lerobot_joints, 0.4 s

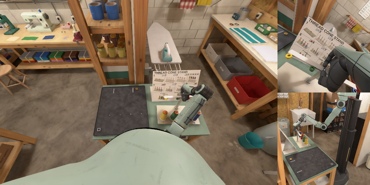R joints 32 24 93 23 -88 -33, 638 -229 1022, -2 3 -100, 99 14 -2, 5, tips 22 38 129, 24 69 131, 8 54 75, -14 51 67. Torso joints 777. Base. Head 12 54. Camera 102 14 1747, 57 12 -81, 20 -98 0
{"j1.pos": 31.5, "j2.pos": 23.6, "j3.pos": 92.9, "j4.pos": 23.3, "j5.pos": -88.2, "j6.pos": -33.3, "grip.pos": 4, "thumb_x.pos": 21.9, "thumb_y.pos": 37.6, "thumb_z.pos": 128.8, "index_x.pos": 24.2, "index_y.pos": 69.3, "index_z.pos": 131.2, "middle_x.pos": 8.2, "middle_y.pos": 54.1, "middle_z.pos": 75.3, "ring_x.pos": -13.5, "ring_y.pos": 51.3, "ring_z.pos": 67.1, "t1.pos": 777.1, "forward.pos": 0.0, "left.pos": 0.0, "turn_left.pos": 0.0, "pan.pos": 11.5, "tilt.pos": 54.4}

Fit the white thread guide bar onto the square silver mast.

{"j1.pos": 32.3, "j2.pos": 22.7, "j3.pos": 93.7, "j4.pos": 24.6, "j5.pos": -87.4, "j6.pos": -34.0, "grip.pos": 0, "thumb_x.pos": 23.8, "thumb_y.pos": 45.5, "thumb_z.pos": 125.8, "index_x.pos": 25.6, "index_y.pos": 61.7, "index_z.pos": 127.3, "middle_x.pos": 8.2, "middle_y.pos": 53.2, "middle_z.pos": 75.9, "ring_x.pos": -13.5, "ring_y.pos": 50.5, "ring_z.pos": 67.7, "t1.pos": 777.2, "forward.pos": 0.0, "left.pos": 0.0, "turn_left.pos": 0.0, "pan.pos": 11.5, "tilt.pos": 54.4}
